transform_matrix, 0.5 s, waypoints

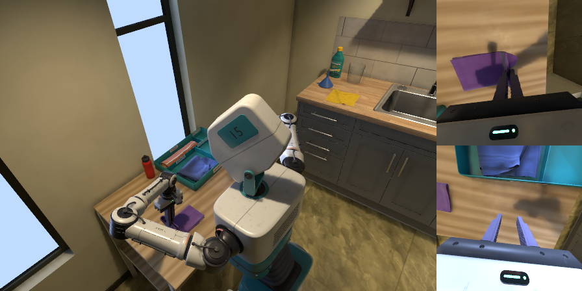R 442 -286 142, 0 5 -100, 0 -100 -5, 43. L 441 153 86, 0 18 -98, 0 98 18, 7. Base. Camera -289 524 1132, 55 -56 -62, -75 -66 -7
right matrix: 1.000 0.004 -0.002 0.442 0.004 -0.999 0.051 -0.286 -0.002 -0.051 -0.999 0.142; gripper: 0.043
left matrix: -1.000 -0.004 0.000 0.441 -0.004 0.984 0.180 0.153 -0.001 0.180 -0.984 0.086; gripper: 0.007
base: 0.000 0.000 0.000

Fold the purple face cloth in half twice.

right matrix: 1.000 0.004 -0.002 0.443 0.004 -0.999 0.050 -0.309 -0.002 -0.050 -0.999 0.142
left matrix: -1.000 -0.004 -0.004 0.440 -0.005 0.949 0.315 0.107 0.003 0.315 -0.949 0.098
